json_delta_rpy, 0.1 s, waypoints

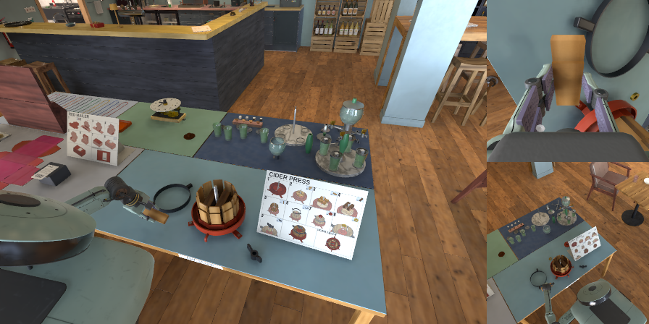R 616 151 83, 34 -14 -93, 91 -22 36, 41. Base. Camera -30 -437 952, 76 19 -62, 21 -98 -4

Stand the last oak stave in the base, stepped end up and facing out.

{"arm": {"position": {"x": 6.3, "y": -10.2, "z": 10.3}, "rotation": {"roll": 2.2, "pitch": -6.3, "yaw": -7.1}, "grip": 0.27}, "base": {"forward": -0.6, "left": -0.6, "turn_left": 0.0}}
